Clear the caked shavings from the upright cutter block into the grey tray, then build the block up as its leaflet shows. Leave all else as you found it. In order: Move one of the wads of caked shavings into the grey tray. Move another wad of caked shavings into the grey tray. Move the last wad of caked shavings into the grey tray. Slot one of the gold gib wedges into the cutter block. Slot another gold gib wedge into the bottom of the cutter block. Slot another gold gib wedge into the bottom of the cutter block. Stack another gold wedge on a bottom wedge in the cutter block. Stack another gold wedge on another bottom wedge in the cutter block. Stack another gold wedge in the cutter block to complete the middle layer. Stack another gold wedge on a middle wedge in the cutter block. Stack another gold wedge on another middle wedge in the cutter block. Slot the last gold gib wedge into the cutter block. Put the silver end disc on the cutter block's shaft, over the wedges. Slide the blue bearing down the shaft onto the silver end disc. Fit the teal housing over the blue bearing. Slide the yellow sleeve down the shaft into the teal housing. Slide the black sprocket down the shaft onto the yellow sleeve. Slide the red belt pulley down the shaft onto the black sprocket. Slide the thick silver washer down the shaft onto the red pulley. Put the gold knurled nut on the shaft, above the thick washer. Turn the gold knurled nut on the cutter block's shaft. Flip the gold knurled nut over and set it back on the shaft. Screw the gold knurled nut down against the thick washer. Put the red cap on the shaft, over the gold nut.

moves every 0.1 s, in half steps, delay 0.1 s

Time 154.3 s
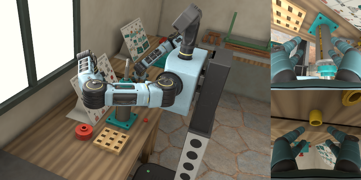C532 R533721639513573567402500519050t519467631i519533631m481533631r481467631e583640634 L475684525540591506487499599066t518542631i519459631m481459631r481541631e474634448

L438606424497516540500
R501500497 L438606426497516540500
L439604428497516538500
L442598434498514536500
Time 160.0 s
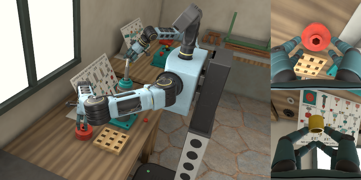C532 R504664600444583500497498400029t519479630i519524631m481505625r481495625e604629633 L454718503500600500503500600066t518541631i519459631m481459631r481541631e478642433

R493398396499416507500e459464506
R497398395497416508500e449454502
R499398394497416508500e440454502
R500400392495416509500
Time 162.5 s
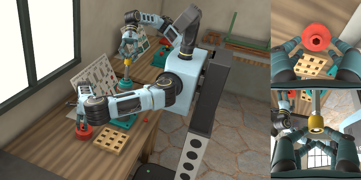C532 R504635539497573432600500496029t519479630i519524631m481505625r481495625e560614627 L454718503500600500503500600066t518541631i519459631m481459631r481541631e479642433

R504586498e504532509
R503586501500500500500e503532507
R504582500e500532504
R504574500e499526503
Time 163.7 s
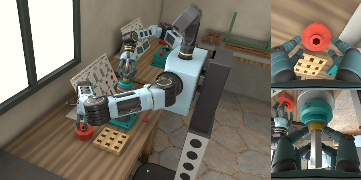C532 R504662539497573432600500496029t519478630i519524631m481505625r481495625e561625629 L454718503500600500503500600066t518541631i519459631m481459631r481541631e478642433

hold
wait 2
R502500499t500520494i500467484m500487493r500513493
Rt500508498i500485495m500494497r500506497
Rt500499500i500501500m500501500r500499500
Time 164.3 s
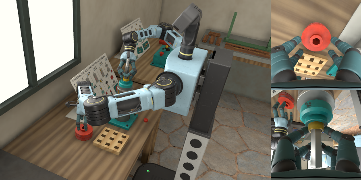C532 R504662539497573432600500496029t519478631i519524631m481505625r481495625e561625629 L454718503500600500503500600066t518541631i519459631m481459631r481541631e478642433

Rt500498499i500503500m500504500r500496500
Rt500496499i500505500m500505500r500495500
Rt500486500i500513500m500521504r500479504
Rt500486501i500513500m500523505r500477505
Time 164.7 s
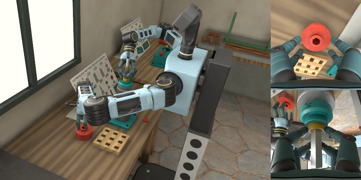C532 R504662539497573432600500496037t519475630i519528631m481510626r481491626e561625629 L454718503500600500503500600066t518541631i519459631m481459631r481541631e478642433

Rt500492501i500507500m500521505r500479505
Rt500499500i500501500m500513502r500487502
Rm500507501r500493501
R503498501m500504500r500496500
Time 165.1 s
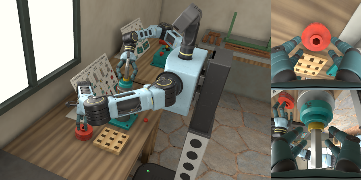C532 R504662539497573432600500496056t519464631i519536631m481532631r481468631e561625629 L454718503500600500503500600066t518541631i519459631m481459631r481541631e478642433

R504496520
R504492546500502500500
R507502578500510500500
R510516600500518500500
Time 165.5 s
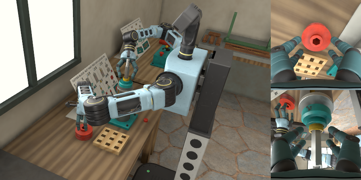C532 R504661543497573432600500495055t519465631i519536631m481534631r481466631e563625630 L454718503500600500503500600066t518541631i519459631m481459631r481541631e478642433

R510532617500526500500e600518525
R508544627500532500500e604522521
R503550631499538498500e601518512
R497554632501542497500
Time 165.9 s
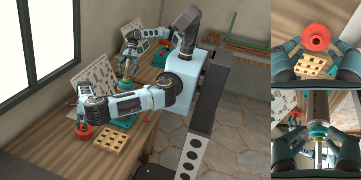C532 R505666561487572432598500481055t519465631i519536631m481535631r481466631e578628634 L454718503500600500503500600066t518541631i519459631m481459631r481541631e479642433

R491558632502542499500
R486556632502544499500
R484558633502544499500
R484556633502544499500
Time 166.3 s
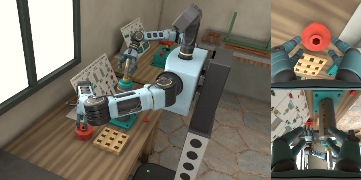C532 R503675582472572437591499459055t519465631i519536631m481535631r481465631e592631635 L454718503500600500503500600066t518541631i519459631m481459631r481541631e478642433

R484556633502542499500
R486554632500542500500
R484556633500542500500
R482556631503542501500
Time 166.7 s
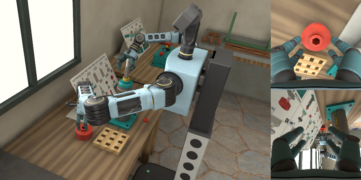C532 R500684604459572444580499439055t519465631i519536631m481535631r481465631e598633634 L454718503500600500503500600066t518541631i519459631m481459631r481541631e478642433

R479558630503542501500
R475560626503544501500
R467562622502546499500
R459566619502550499500e458512505
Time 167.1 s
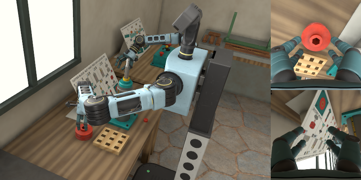C532 R496693625447572455564499423055t519465631i519535631m481535631r481465631e599635634 L454718503500600500503500600066t518541631i519459631m481459631r481541631e478642433

R449570611502552499500e450512504
R439574602503556501500
R429578593504558500500
R420580584504560500500
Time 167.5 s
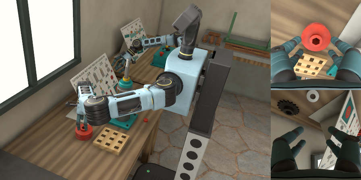C532 R488705643437572471540498409054t519465631i519535631m481535631r481465631e592637635 L454718503500600500503500600066t518541631i519459631m481459631r481541631e478642433

R415580571504558500500
R412578559504558500500
R422566546504550500500
R435550532503540501500
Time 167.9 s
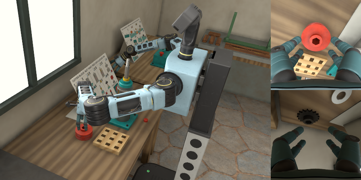C532 R475718655432573492511499401054t519465631i519535631m481535631r481465631e578643633 L454718503500600500503500600066t518541631i519459631m481459631r481541631e478642433

R459530517503526501500
R477516508
hold
hold
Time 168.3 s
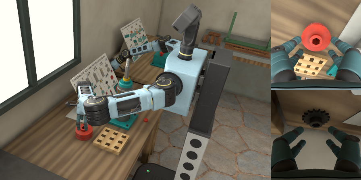C532 R468723659432573502497500400054t519465631i519535631m481535631r481465631e568646631 L454718503500600500503500600066t518541631i519459631m481459631r481541631e479642433

R498498496
hold
hold
R490506498e478504490
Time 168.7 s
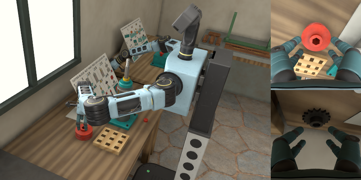C532 R468723659432573503496500400054t519465631i519535631m481535631r481465631e567646630 L454718503500600500503500600066t518541631i519459631m481459631r481541631e479642433

R479516496
R470524495
R468530496
R475530498500500500500
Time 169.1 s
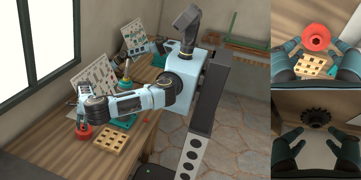C532 R464726659432573502497500400054t519465631i519535631m481535631r481465631e564648628 L454718503500600500503500600066t518541631i519459631m481459631r481541631e478642433

R482528499
R490520498
hold
hold
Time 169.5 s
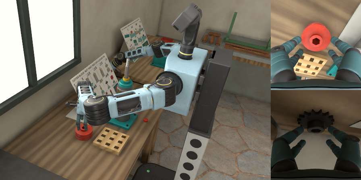C532 R461730659432573502497500400054t519465631i519535631m481535631r481465631e558653624 L454718503500600500503500600066t518541631i519459631m481459631r481541631e479642433

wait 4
R503498497
R503496497
hold
R503496497
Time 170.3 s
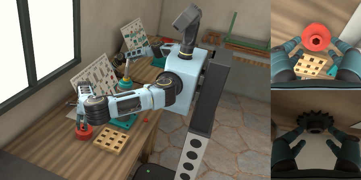C532 R461731659432573502497500400054t519465631i519535631m481535631r481465631e557654624 L454718503500600500503500600066t518541631i519459631m481459631r481541631e479642433

hold
hold
hold
Rt500509500i500490499m500491500r500509500
Rt500512500i500488499m500488500r500512500
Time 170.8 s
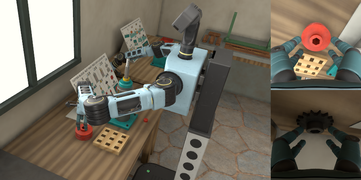C532 R461731658432573502497500400054t519465631i519535631m481535631r481465631e558654624 L454718503500600500503500600066t518541631i519459631m481459631r481541631e479642433

Rt500512500i500488500m500488500r500512500
Rt500509500i500488500m500488500r500512500
Rt500503499i500494499m500495499r500505499
Rt500512496i500481493m500484494r500516494
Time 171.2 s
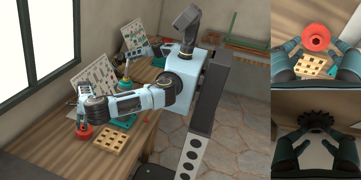C532 R461731658432573502497500400035t519474632i519526632m481521631r481479631e558654624 L454718503500600500503500600066t518541631i519459631m481459631r481541631e478642433

Rt500521492i500469486m500474487r500525488
Rt500523491i500467484m500474486r500526487
Rt500526490i500464483m500479489r500520489
Rm500485492r500515492
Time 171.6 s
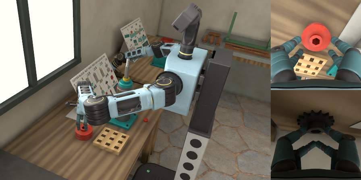C532 R461731658432573502497500400033t519475630i519524631m481505624r481494625e558654624 L454718503500600500503500600066t518541631i519459631m481459631r481541631e479642433

R503488497m500486493
R507468495500496500500
R518444490500490500500
R537422480502476499500
R558404469501464497500
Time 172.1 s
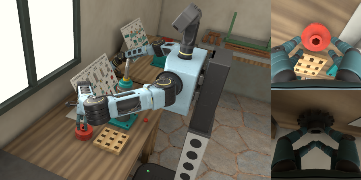C532 R462728658432573501498500400033t519476630i519524631m481505625r481495625e560651626 L454718503500600500503500600066t518541631i519459631m481459631r481541631e479642433

R572392461499452498500e584438540
R578384454499446498500
R578382448500444500500
R575380442500442500500
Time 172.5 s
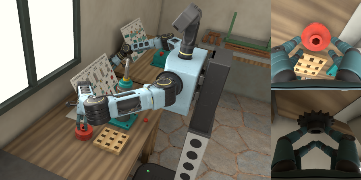C532 R471712653434574487519501402033t519476630i519525631m481505625r481495625e573641633 L454718503500600500503500600066t518541631i519459631m481459631r481541631e479642433

R572380439500442500500
R567382433499440498500
R562384426499440498500
R556386418499442498500
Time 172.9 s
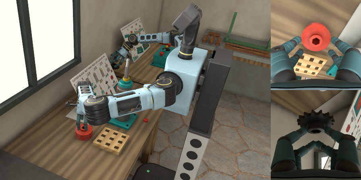C532 R483694643441574469548501412033t519476630i519525631m481505625r481495625e586635635 L454718503500600500503500600066t518541631i519459631m481459631r481541631e478642433

R547388411498442501500
R541392402498444501500
R534396396498444501500e495476498
R528398391500446500500e480474500
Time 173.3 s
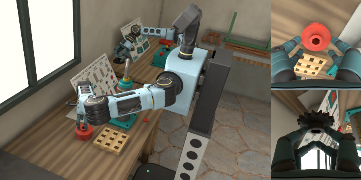C532 R491677630453574452572501430033t519476630i519525631m481505625r481495625e591632635 L454718503500600500503500600066t518541631i519459631m481459631r481541631e478642433

R522400387500446500500e470474500
R518404384497448499500e462476499
R517406382497448499500e455474497
R515406381497450499500
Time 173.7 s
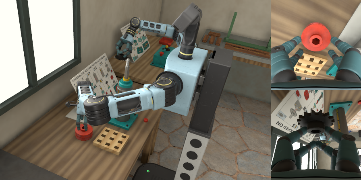C532 R495662613468574441588501453033t519476630i519525631m481505625r481495625e588628635 L454718503500600500503500600066t518541631i519459631m481459631r481541631e478642433

R514408379498450501500
R513408377498450501500
R513410377498450501500
R515412376498448501500i500463482
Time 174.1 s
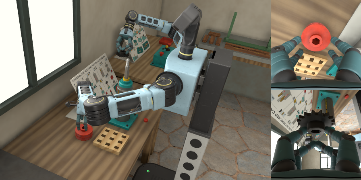C532 R497648594485574434598501478033t519476630i519525631m481505625r481495625e580624634 L454718503500600500503500600066t518541631i519459631m481459631r481541631e478642433

R517414376498448501500
R518420373498448501500
R521426370498450501500e401484461
R524434366498450501500e401488455
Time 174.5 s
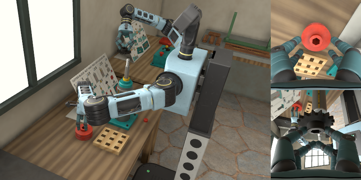C532 R499635575503573432600501506033t519476630i519525631m481505625r481495625e568619631 L454718503500600500503500600066t518541631i519459631m481459631r481541631e478642433

R526446361497448499500e396488444
R526458365499450498500e397494437
R524472377499456498500e411496438
R523488399499466498500e432500448
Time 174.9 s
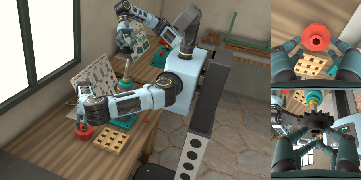C532 R503626553522573436594501533033t519476630i519525631m481505625r481495625e552616623 L454718503500600500503500600066t518541631i519459631m481459631r481541631e479642433

R516506430497476499500
R511516460498486501500
R507514482
hold
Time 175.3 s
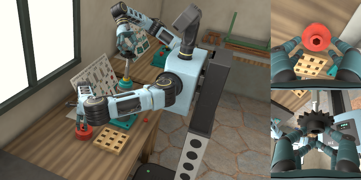C532 R506625540533573440588500548033t519476630i519525631m481505625r481495625e543617616 L454718503500600500503500600066t518541631i519459631m481459631r481541631e478642433

hold
hold
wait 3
R503500503
hold
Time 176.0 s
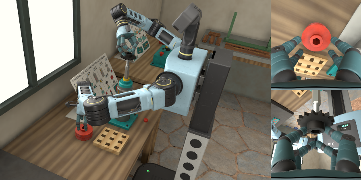C532 R506627539533573440587500549033t519476630i519525631m481505625r481495625e543617616 L454718503500600500503500600066t518541631i519459631m481459631r481541631e479642433

hold
hold
R504516500
R504534500502500499500
R504554500
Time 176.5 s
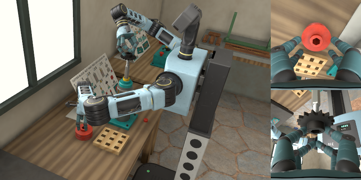C532 R506627539533573440587501549033t519476630i519525631m481505625r481495625e543618616 L454718503500600500503500600066t518541631i519459631m481459631r481541631e479642433

R502562499e499548509
R504560498e499546507
R503550501e500538506
R504542500e502526506
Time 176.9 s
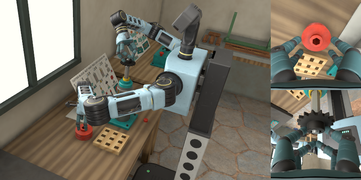C532 R506636539534573440587500549033t519476630i519525631m481505625r481495625e543624617 L454718503500600500503500600066t518541631i519459631m481459631r481541631e479642433

R503536501e505522507
R504536500e504516505
R503536501
R503536501
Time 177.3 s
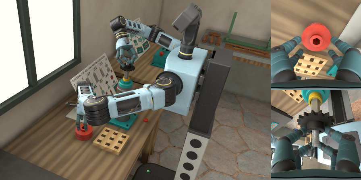C532 R506643539534573441587500549033t519476630i519525631m481505625r481495625e543628619 L454718503500600500503500600066t518541631i519459631m481459631r481541631e479641433

R503534501
R503534501
R503534501
R503534501
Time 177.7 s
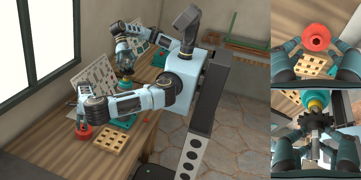C532 R506649539534573441587500549033t519476630i519525631m481505625r481495625e544630619 L454718503500600500503500600066t518541631i519459631m481459631r481541631e479642433

R503534501
R503530501
R503526501
hold
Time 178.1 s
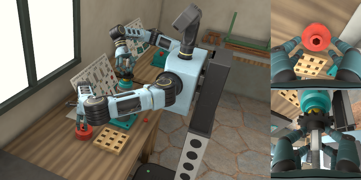C532 R506655539534573441587500549033t519476630i519525631m481505625r481495625e545633620 L454718503500600500503500600066t518541631i519459631m481459631r481541631e479642433

R503508501
Rt500524491i501463481
hold
hold
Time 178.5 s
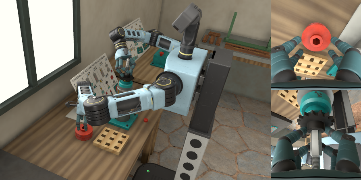C532 R506657539534573441587500549033t519476630i519525631m481505625r481495625e545635620 L454718503500600500503500600066t518541631i519459631m481459631r481541631e479642433

L503516503t500488500i500512500m500512500r500488500
L503532503
L503542503t500488500i500512500m500512500r500488500
L503540503t500497499i500506499
L503526501t500489497i500517496m500517496r500483496
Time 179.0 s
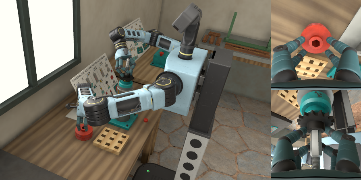C532 R506657539534573441587500549033t519476630i519525631m481505625r481495625e545635620 L454722503500600500503500600045t518530631i519469631m481469631r481531631e478643434

Lt500495499i500507499m500506499r500494499
Lt500488498i500517496m500516496r500484496
Lt500504502i500493502m500493502r500507502
Lm500492502
